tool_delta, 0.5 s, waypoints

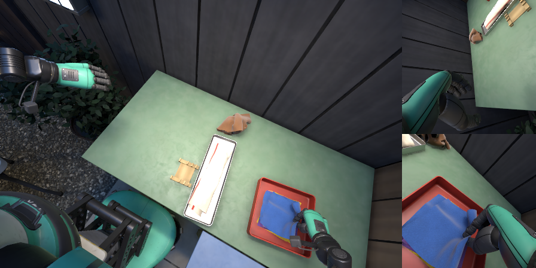R 395 735 2, -2 100 0, 33 1 94, 0, tips 6 40 123, 18 47 124, 7 45 63, -10 43 56, -22 42 51. L -345 531 429, -1 87 49, -100 0 -2, 52, tips 15 -13 125, 21 -80 125, 4 -81 125, -12 -81 122, -27 -82 109. Base. Camera 1560, 5 90 43, 100 -5 0

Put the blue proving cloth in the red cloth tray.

R492500506500499502500t510516495i502486494m500500500r500500500l500500500 L500500500500500500499t500500500i500500500m500501500r500500500l500501500 B500500500
